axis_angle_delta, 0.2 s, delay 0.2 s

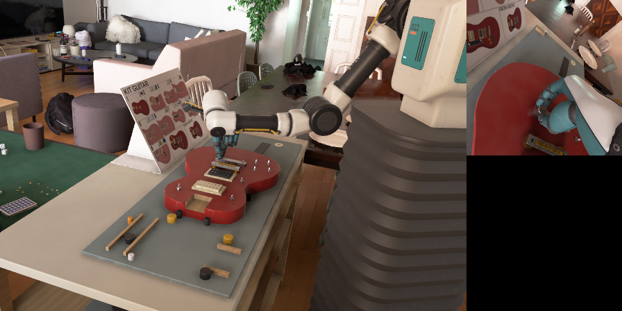R 440 -357 78, 0 0 -100, -51 -86 0, 10, tips 9 35 123, 25 59 125, 10 62 126, -10 41 57, -22 41 52. Base. Camera 666 843 604, -20 -90 -40, -98 18 9

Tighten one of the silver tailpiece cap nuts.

position: 0.2 0.0 0.1; rotation: 0.01 0.01 -1.00 7.5; gripper: 0.0; thumb: 1.4 3.4 -1.7; index: -0.4 -1.6 -0.7; middle: -0.5 -2.2 -1.2; ring: 0.0 0.1 -0.1; little: 0.0 0.0 -0.1
base: 0.0 0.0 0.0
